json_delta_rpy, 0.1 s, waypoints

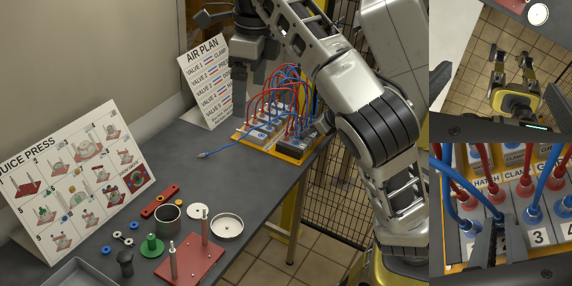R 323 -441 71, 66 -17 -74, -26 -97 0, 12. L 361 182 563, 0 0 -100, 0 -100 0, 110. Base. Camera 183 828 952, 28 -75 -60, -93 -36 0

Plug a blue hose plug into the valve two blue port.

{"right": {"position": {"x": -0.5, "y": -2.3, "z": 1.7}, "rotation": {"roll": 0.2, "pitch": 0.7, "yaw": -0.3}, "grip": 0.24}, "left": {"position": {"x": -1.3, "y": -0.4, "z": 1.3}}, "base": {"forward": -0.1, "left": 0.0, "turn_left": 0.0}}
